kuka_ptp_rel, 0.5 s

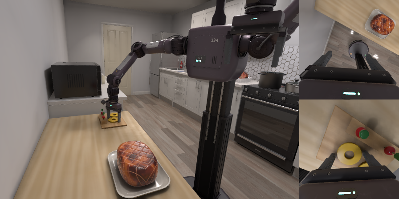R joints 78 76 -124 78 -44 6 83, 361 -539 26, 0 0 -100, 23 -97 0, 91. L joints -16 140 33 110 -78 47 137, 426 281 478, 0 0 -100, 0 -100 0, 110. Torso joints 843. Base. Camera 965 433 490, -68 -69 -27, -72 69 3

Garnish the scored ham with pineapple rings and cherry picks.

R: PTP_REL {A1 0.03, A2 0.01, A3 0.02, A4 -0.03, A5 -0.09, A6 0.06, A7 -0.03}
R: GRIP(71.0)
